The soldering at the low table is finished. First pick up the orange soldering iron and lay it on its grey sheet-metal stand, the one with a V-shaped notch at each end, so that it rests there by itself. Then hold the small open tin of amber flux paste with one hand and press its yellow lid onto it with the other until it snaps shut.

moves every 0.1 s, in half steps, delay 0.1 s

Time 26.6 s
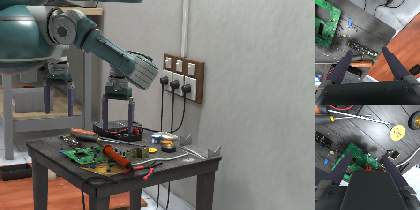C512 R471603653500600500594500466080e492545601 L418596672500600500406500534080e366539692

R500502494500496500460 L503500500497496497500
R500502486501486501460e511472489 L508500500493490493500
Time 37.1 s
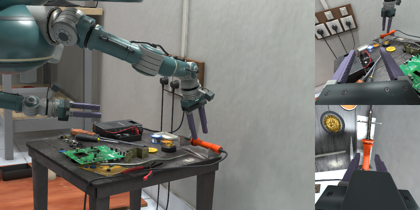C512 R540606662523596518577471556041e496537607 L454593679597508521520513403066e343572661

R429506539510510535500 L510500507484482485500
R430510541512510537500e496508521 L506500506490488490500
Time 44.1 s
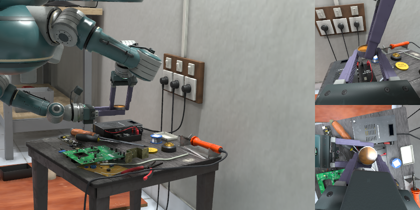C512 R469592684487594533594501534048e493542612 L473593686594501534534500406046e366568661

L500500500
hold
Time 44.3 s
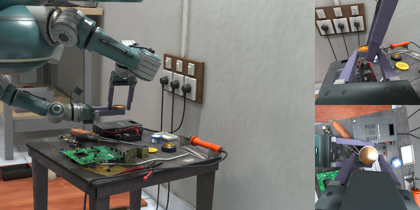C512 R469592684487594533594501534058e493542612 L473593686594501534534500406046e367568661

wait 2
R501476499
R510456498
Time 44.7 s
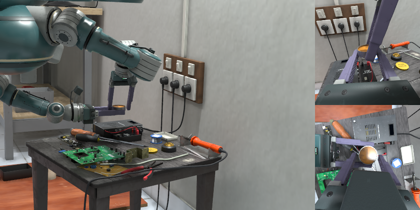C512 R469592684487594533594501534058e493542612 L472593686594501534534500406046e366568661

R543458511
R574480519499496499500
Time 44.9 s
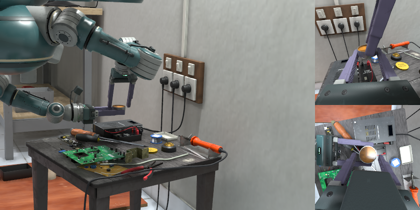C512 R470588684487594533594500534058e494540612 L472593686594501534534500406046e366568661

R585510501497486497500
R577534472497474497500
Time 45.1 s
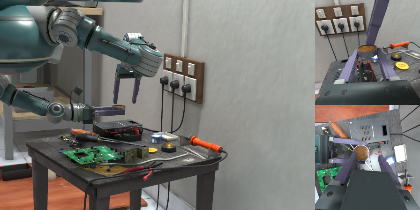C512 R476585686487594533594501535058e495539612 L472593686594501534534500406046e366568661

R561552442497466497500
R550558428497464497500 L500500497
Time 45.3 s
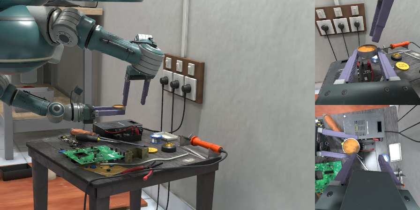C512 R484588684485594530591500542058e495537610 L473593686594501534534500406046e366568661

R545558424496462496500
R544558426496462496500
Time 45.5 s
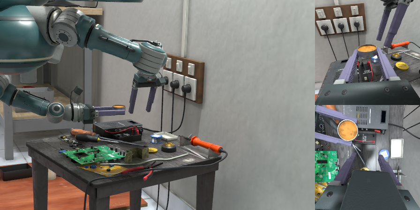C512 R489594677482594528585500553058e496536605 L473593686594501534534500406046e366568661

R544556429496462496500
R541554431496464496500
